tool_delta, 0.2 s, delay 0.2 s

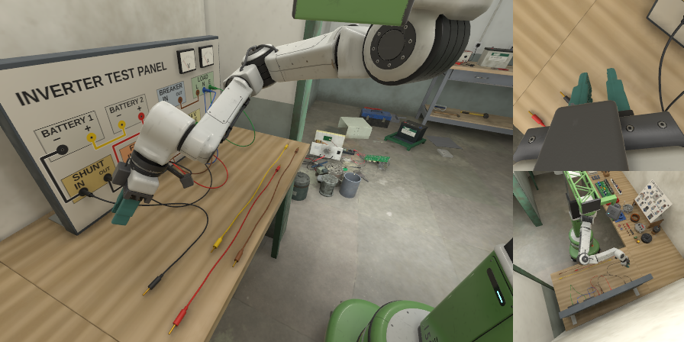R -275 374 356, -52 82 -25, -44 0 90, 24. Base. Camera 518, 3 57 82, 100 -5 0

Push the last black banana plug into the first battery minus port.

R461451518520500471500
